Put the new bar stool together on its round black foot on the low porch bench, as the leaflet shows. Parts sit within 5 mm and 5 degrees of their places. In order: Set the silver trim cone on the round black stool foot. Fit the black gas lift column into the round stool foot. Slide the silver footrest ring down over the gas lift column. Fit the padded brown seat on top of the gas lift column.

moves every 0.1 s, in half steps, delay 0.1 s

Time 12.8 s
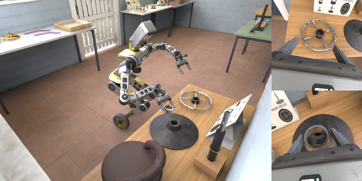C534 R561730511545558432417499444086e470704520 L621709634546567441421500439110e575677735

R538538447
R531536456498500498500
R523528469
R515522480
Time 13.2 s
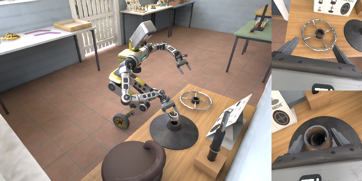C534 R568738501545557432417500445086e473706521 L621709634546567441421500439110e575677735

R510520485
R508524489
R505526493
R503526496
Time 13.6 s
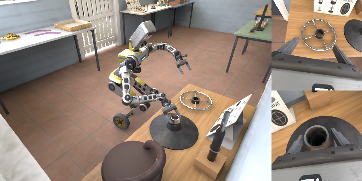C534 R571744497546557431417500445086e475707522 L621709634546567441421500439110e575677735

R500524500
R500520500
R500512500
hold
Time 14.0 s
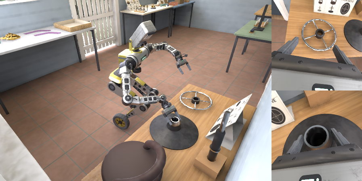C534 R571748497546557431417500444086e475709523 L621709634546567441421500439110e575677735

hold
R498504502502500500523
hold
hold
hold
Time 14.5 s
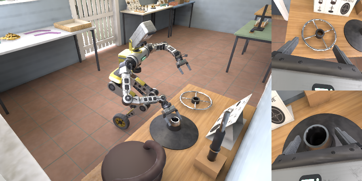C534 R571749497546557431417500444108e475709523 L621710634546567441421500439110e575677735

R498492502
R495480507
R489458517
R482436526
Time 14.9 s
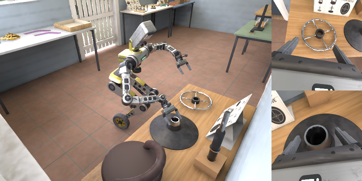C534 R571747498546557432417500444109e475708523 L621709634545567441421500439110e575677735

R476424523494500497500
R474420508487502492500
R470420496482502487500
R467420489478502485500 L500502500
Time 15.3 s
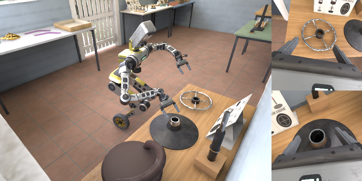C534 R566731502547552429417500445109e471704520 L621709634546567441421500439110e575677735

R470432487478504485500
R479454489483504489500
R491476493491502495500
R496490497
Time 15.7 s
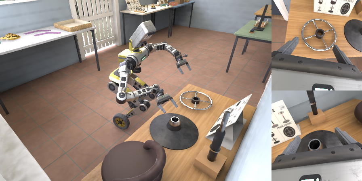C534 R559716499550536421416500447109e464699518 L621710634546567441421500439110e575677735

hold
hold
hold
B496500496
B485500484
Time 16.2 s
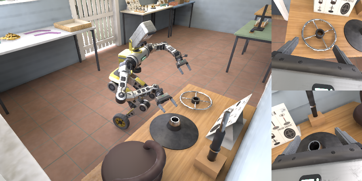C534 R559715499550534421415500447109e464698517 L621710634546567441421500439110e575677735

B470501467
R498498500 L498498498 B457502452
R496498499 B448503443
B444503439
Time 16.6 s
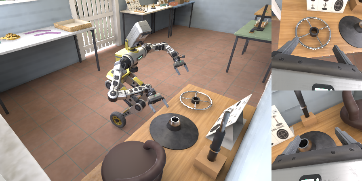C534 R536715499542535416411500455109e443698526 L610710627540567437415500447110e574677732

B446503440
L500500500 B452502446
B463502458
R502502500 B477501474
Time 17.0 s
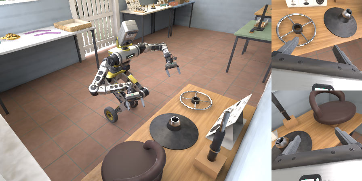C534 R489715505527534410404500471109e403698549 L586710618528567431407501463110e569677727

L502502500500500502500 B492500489
R504502499 L502502502 B503500493
R502500498500500500500 B509500487
R500500500 L500500500 B513500476
